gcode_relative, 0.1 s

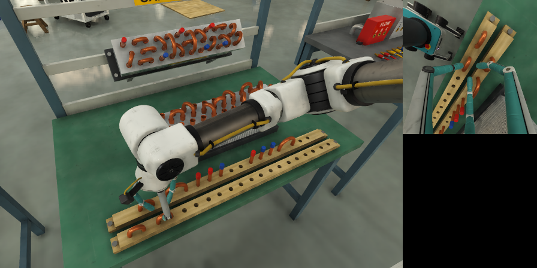R 393 81 39, 0 0 -100, 100 -1 0, 38, tips 0 -25 200, 22 13 200, -22 12 200. Base. Camera 85 134 620, 62 -34 -70, -46 -89 2

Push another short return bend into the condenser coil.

G91 G1 X0.0 Y0.0 Z-5.0 A0.0 B0.0 C0.0 S37.6
